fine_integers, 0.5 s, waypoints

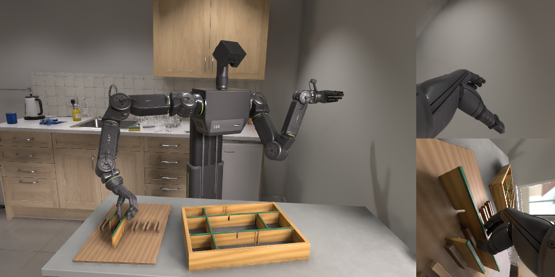R 368 -571 49, 46 -26 -85, 42 91 -6, 17, tips 13 24 105, 18 54 105, 4 54 105, -10 54 102, -23 57 91. L 399 476 482, 77 63 3, 63 -78 0, 81, tips 13 10 103, 18 -89 104, 3 -90 105, -11 -90 102, -24 -88 86. Base. Camera 1294 -730 578, -86 45 -24, 46 89 3
36763,-57124,4935,5336,25475,-2292,1703,1281,2435,10467,1817,5403,10533,384,5393,10526,-1023,5437,10222,-2338,5655,9138,39897,47582,48244,-17961,-6365,-18474,8060,1266,1036,10330,1772,-8904,10425,336,-8954,10525,-1051,-9012,10209,-2361,-8793,8570,0,0,0

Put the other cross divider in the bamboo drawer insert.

36744,-57090,3833,5361,25477,-2331,1717,1289,2402,10464,1815,5453,10528,387,5398,10523,-1021,5442,10219,-2342,5594,9136,39833,47633,48244,-17958,-6372,-18472,8060,1266,1036,10330,1772,-8904,10425,336,-8954,10525,-1051,-9012,10209,-2361,-8793,8570,-3,0,-7
